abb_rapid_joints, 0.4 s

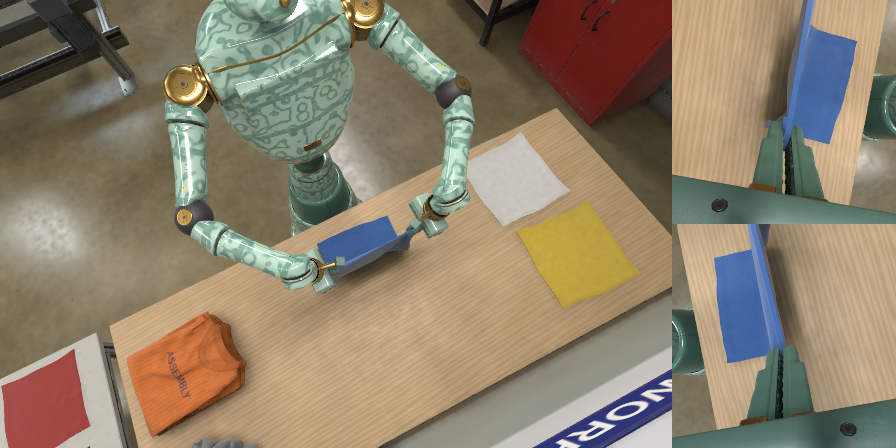R joints 67 29 -76 72 115 -87 -26, 511 -115 1126, -5 40 -91, 100 -1 -6, 2. L joints 64 31 -70 72 115 -92 -28, 509 142 1124, -7 -39 -92, -100 2 7, 5. Torso joints 575. Base. Camera 795 -138 2189, -36 8 -93, 44 89 -9
T_ROB_R: MoveAbsJ [66.8,29.1,-75.7,72.5,115.5,-86.6,-26.1], vmax, fine, tool0;
T_ROB_R: g_MoveTo 2.2;
T_ROB_L: MoveAbsJ [63.7,31.0,-70.3,72.4,115.4,-92.1,-27.6], vmax, fine, tool0;
T_ROB_L: g_MoveTo 4.6;
Set_torso [575.3];
Set_base [0.0,0.0,0.0];

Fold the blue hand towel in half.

T_ROB_R: MoveAbsJ [65.7,24.7,-75.4,61.7,111.5,-85.1,-32.6], vmax, fine, tool0;
T_ROB_R: g_MoveTo 1.3;
T_ROB_L: MoveAbsJ [62.9,26.6,-69.6,61.6,111.0,-90.2,-34.9], vmax, fine, tool0;
T_ROB_L: g_MoveTo 0.0;
Set_base [0.0,0.1,0.0];
